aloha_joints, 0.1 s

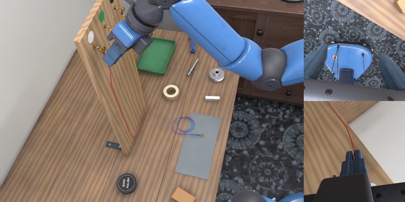R joints 14 54 87 7 -103 -148, 748 -355 1340, 64 -3 -77, 53 75 40, 3. L joints -28 21 87 1 -106 -157, 508 -13 981, 2 -3 -100, -9 -100 2, 94. Torso joints 804. Base. Camera 642 166 1905, 4 -56 -83, -99 11 -11
[-0.485, 0.366, 1.517, 0.013, -1.852, -2.741, 1.00, 0.246, 0.947, 1.526, 0.126, -1.789, -2.582, 0.03, 0.804, 0.000, 0.000, 0.000]

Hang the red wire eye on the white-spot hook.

[-0.486, 0.366, 1.517, 0.013, -1.852, -2.741, 1.00, 0.231, 0.910, 1.572, 0.069, -1.744, -2.672, 0.00, 0.804, 0.000, 0.000, 0.000]
